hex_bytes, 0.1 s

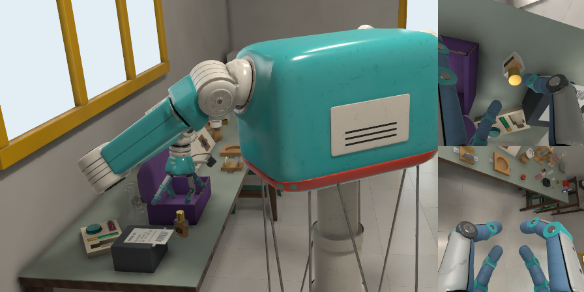R 350 336 1682, -39 66 64, 77 -14 62, 36, tips 0 -24 123, 25 0 123, 0 25 123, -25 0 123. L -157 561 1268, -10 99 -6, 73 4 -68, 41, tips 0 28 123, 95 0 110, 0 -27 123, -96 0 109. Base. Camera 685, -3 31 95, 100 8 0

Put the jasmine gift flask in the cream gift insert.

800800800800800800B728008008008008008008008008008008008007F580C8077D97F5802AA4800800800800800800800800800800800800800800800
